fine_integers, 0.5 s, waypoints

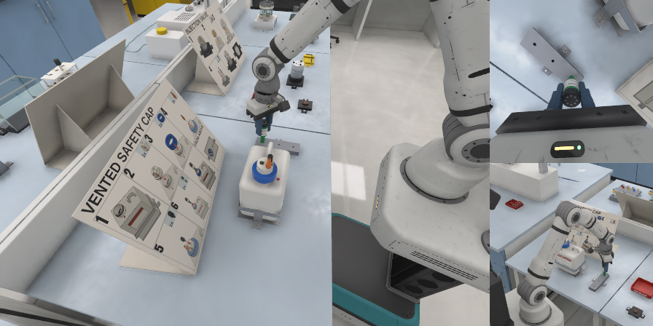R 561 19 75, 0 0 -100, 45 89 0, 28. Base. Camera 344 571 582, 30 -58 -76, -89 -46 0
56082,1920,7521,-7204,-30542,-19,2811,0,0,0

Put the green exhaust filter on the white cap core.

55985,2044,9293,-6667,-30649,-17,44,17,2,0
